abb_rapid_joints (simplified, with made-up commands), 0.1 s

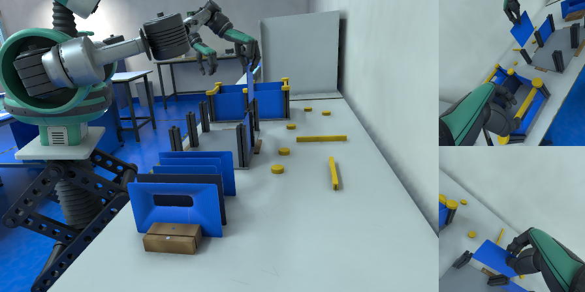R joints 108 2 -83 70 53 -102 82, 601 39 1054, 6 -11 -99, 92 -39 10, 0, tips 15 40 124, 24 53 125, 6 54 125, -10 42 56, -22 42 51. L joints 137 83 -120 88 119 -70 -44, 501 431 1008, 0 -1 -100, -70 71 0, 26, tips 15 -26 124, 23 -67 126, 6 -67 125, -10 -40 66, -21 -39 59. Torso joints 216. Base. Camera 344 -993 1184, 11 93 -35, 98 -16 -10
T_ROB_R: MoveAbsJ [108.0,2.0,-83.3,69.7,52.6,-102.0,81.9], v10, fine, tool0;
T_ROB_R: g_MoveTo 0.0;
T_ROB_R: Set_thumb [15.0,40.0,124.3];
T_ROB_R: Set_index [24.4,53.3,125.3];
T_ROB_R: Set_middle [6.1,54.2,125.4];
T_ROB_R: Set_ring [-9.8,42.0,56.0];
T_ROB_R: Set_little [-22.0,42.0,50.9];
T_ROB_L: MoveAbsJ [136.6,83.2,-119.7,87.6,119.4,-70.3,-44.4], v10, fine, tool0;
T_ROB_L: g_MoveTo 25.7;
T_ROB_L: Set_thumb [15.1,-26.3,124.2];
T_ROB_L: Set_index [23.4,-67.2,125.6];
T_ROB_L: Set_middle [5.9,-66.9,125.2];
T_ROB_L: Set_ring [-10.0,-39.9,66.4];
T_ROB_L: Set_little [-21.4,-39.2,59.5];
Set_torso [216.3];
Set_base [0.0,0.0,0.0];

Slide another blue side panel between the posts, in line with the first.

T_ROB_R: MoveAbsJ [107.7,2.2,-83.5,70.2,52.4,-102.0,82.2], v30, fine, tool0;
T_ROB_R: Set_thumb [15.9,49.5,121.0];
T_ROB_R: Set_index [22.9,48.8,123.7];
T_ROB_R: Set_middle [6.5,50.1,123.5];
T_ROB_R: Set_ring [-9.9,42.1,55.9];
T_ROB_R: Set_little [-21.7,42.0,50.7];
T_ROB_L: g_MoveTo 25.9;
T_ROB_L: Set_thumb [15.3,-26.7,124.2];
T_ROB_L: Set_index [23.4,-67.4,125.6];
T_ROB_L: Set_middle [5.9,-67.1,125.2];
T_ROB_L: Set_ring [-9.7,-40.1,66.6];
T_ROB_L: Set_little [-21.1,-38.4,59.6];
Set_base [0.1,0.0,0.0];
